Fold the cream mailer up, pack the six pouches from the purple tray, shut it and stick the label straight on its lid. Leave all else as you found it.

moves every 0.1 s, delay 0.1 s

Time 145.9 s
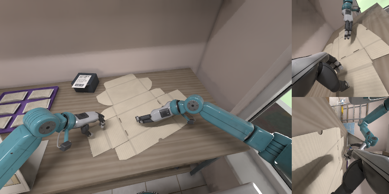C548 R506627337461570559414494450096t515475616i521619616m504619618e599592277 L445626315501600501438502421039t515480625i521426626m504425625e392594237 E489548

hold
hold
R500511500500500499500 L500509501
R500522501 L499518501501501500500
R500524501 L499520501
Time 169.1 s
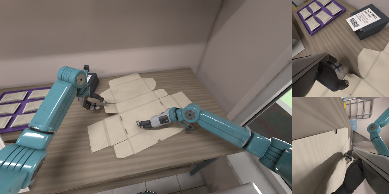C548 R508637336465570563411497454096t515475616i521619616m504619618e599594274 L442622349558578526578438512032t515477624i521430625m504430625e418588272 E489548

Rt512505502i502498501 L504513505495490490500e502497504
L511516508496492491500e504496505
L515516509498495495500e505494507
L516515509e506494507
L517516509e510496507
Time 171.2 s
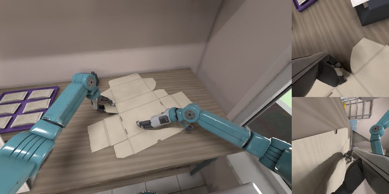C548 R507637336465570563411497454096t515475615i521618617m504619618e599594275 L453634356566569530563428529008t515464624i521440625m504441624e423584277 E489548

Lt500495500i500505500
Lt500498499i500502499m500498501
Lt501487495i499508497m500502500
Lt503474487i499517492m500506498
Lt505466480i498523488m500509496
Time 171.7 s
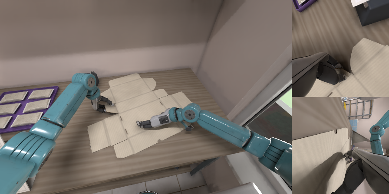C548 R507637336465570563411497454096t515475615i521618617m504619618e599594275 L453634355566569530563428529000t515458624i521444625m504442624e423584277 E489548

Rt513507503 Li498523488
Lt504467481i497524488m500509496
Lt504468481i497524487
Ri502500500
hold
L502499498506500503500
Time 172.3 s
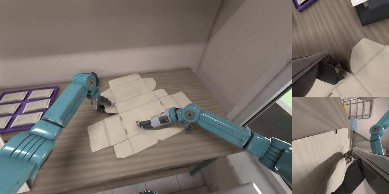C548 R507637336465570563411497454096t515475616i521618617m504619618e599594274 L453634355566569530563428529000t515456623i521445625m504444623e423584277 E489548

Rt512507502 L503496496513500507500
L504494494516501509500
L505494494517502509500
L506494493518503508500
Ri501498501 L505494492518505507500
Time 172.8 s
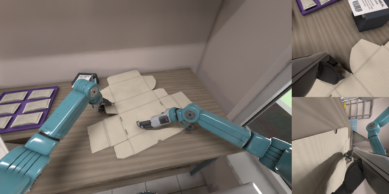C548 R508637336465570563411497454096t515476616i522619616m504619618e599594274 L453632354558569544572432513000t516455623i521444625m504445623e419592269 E489548

L505494492518507506500
Rt512506502 L505493493518508505500
Ri500497501 L505493493518509504500t503469482i498527486e483507478
L505493493517511503500
L504495495515514502500
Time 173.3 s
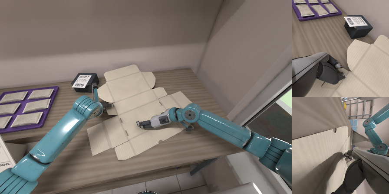C548 R508637336465570563411497454096t515476616i522619616m504619618e599594274 L455629350556559558579441484000t517456623i521443625m504446622e411598256 E489548

Rt512506502 L504496497513516502500
Rt512505502i501497502 L503497498511518501500t501468482
L503498498510519500500
L503498498510519500500t500468482m501504498
L504498498510519501500
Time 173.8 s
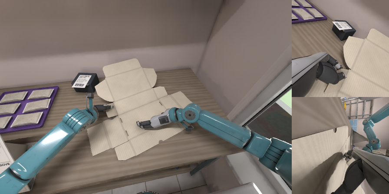C548 R508637336465570563411497454096t516475616i521618616m504619618e599594274 L455627347570549553572450451000t518456623i521442625m504448622e402597248 E489548

L504497498510519503500e481485499
Rt511506503 L505497499510519504500t499468481i499527487m500503498
L505498500509519505500
L506498500509519505500
L506498500509519505500t498469482i500529485m500502499
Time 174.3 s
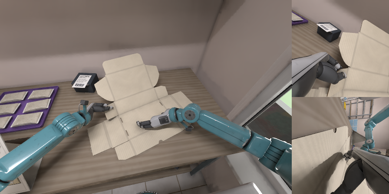C548 R508637336465570563411497454096t516474616i521618617m504619618e599594274 L455627346581546537555465424000t519456623i520442626m504449622e393590247 E489548

Ri502499501 L506498500509519506500t497469482i500528486
Rt510508503 L507498500510518507500
Ri502499500 L508497499511517508500
Ri502500500 L509497498512515509500
Ri503500500 L509497498512514510500
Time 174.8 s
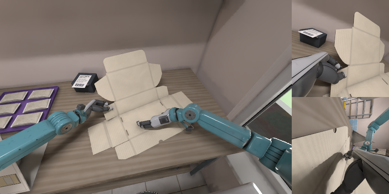C548 R508637336466570563411497455096t516474615i521617617m504619618e599594274 L455626345583552520532485406000t519455623i520441626m504449621e387580253 E489548

L510497497512514510500t496469482
Rt509509503i503500500 L510498497512513510500i499529485
L511498496513513511500
L512498495513512511500t496470482i499530484
Ri503500500 L512499494514510512500
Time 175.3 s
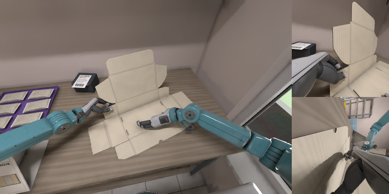C548 R508637336466570563411497455096t516474615i521618617m504619618e599594274 L456625343576563516511511401000t518455623i521442625m504447622e385574256 E489548

Ri503500500 L512501493514508513500t497470483i498528485m501506497
L511502493514506513500
Rt509509503 L510504493514506513500
L509505493515506512500t498471483i498526486m500509495
L509505493515505512500
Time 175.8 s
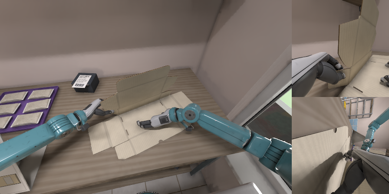C548 R508637337466570563411497455096t516475615i521618616m504619618e599594274 L459625340563573524494537407000t515455623i522444625m505443624e385580250 E489548

Rt509508503 L509506493515505513500
Rt509507503 L509507494515505513500
L508508494515505512500
Rt509507503 L508509494515504512500
L508510494515503513500
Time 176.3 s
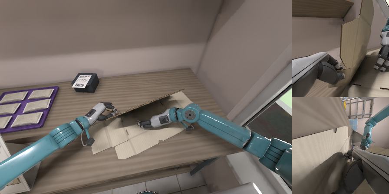C548 R508637336466570563411497455096t515475616i521618616m504619618e599594275 L462625336550576541476558422000t514455623i521444625m504443624e389589242 E489548

L507511495515503513500
L507511496515503512500t500471484m501511495
L507512495514502512500
Ri503501500 L506511496509501509500
L505510499503501504500
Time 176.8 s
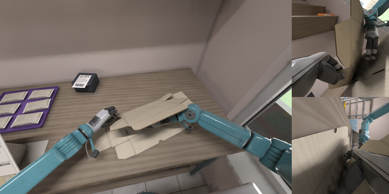C548 R508637336466570563411497455096t515475615i521618616m504619618e599594274 L463627333537571560458570442000t513455622i520443625m504443624e395598233 E489548

Lt507469481i499525487m500509495
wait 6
Rt510507504
hold
hold
hold
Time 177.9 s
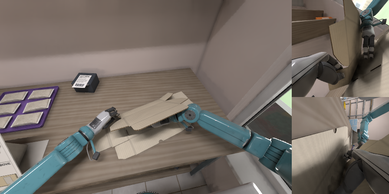C548 R508637336465570563411497455096t515474616i521618616m504619618e599594274 L464628333535570562456571445000t513453622i521442625m503443624e396599232 E489548

Rt509509503
hold
Rt510509503
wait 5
Lt506471483i499527487m502511495
Ri503499501 L504507500498501500500
L504505502493500497500
Rt510509504 L503502504487499493500
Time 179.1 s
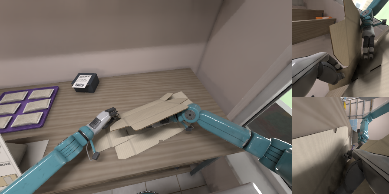C548 R508637336465570563411497455096t515475615i521619616m504619618e599594275 L463628333536570561457571444000t513453622i520442625m505442624e396599232 E489548

L501501505483498491500
L500500506483498490500
L499500507484497488500
Ri502499500 L497500508484496487500
L496500508485496487500
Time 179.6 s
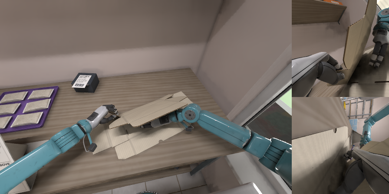C548 R508637336465570563411497455096t515475616i521619617m504619618e599594274 L463626334546577544470560426000t513454622i520444625m505442624e390591240 E489548

L496501508485496487500t507469482i500524488
L496501508485496487500
Ri502498501 L496502509485495488500
L496503508485494488500
Rt511510503 L496504507485493488500
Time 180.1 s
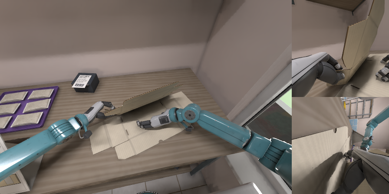C548 R508637336465570563411497455096t515475616i521619616m504619618e599594274 L461625337562573527491541409000t513454622i520444625m505442624e387585246 E489548

L496504508485492489500e498492510
L496504507485492489500e499491510
L497505507485492489500e501496507
L497505506486491489500e503502503
Rt510508503 L499505503488488490500
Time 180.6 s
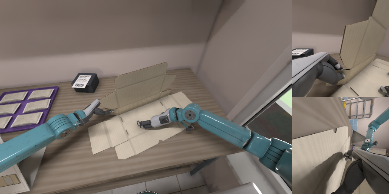C548 R508637336466570563411497455096t515476616i522619616m504619618e599594274 L459625340572566520510519402000t513454622i520444625m505442624e386581250 E489548

Rt510507503 L500505501490486491500
Ri501497502 L501505500492484492500
L501504500492483493500
L501504500492483493500
L501504500492483493500
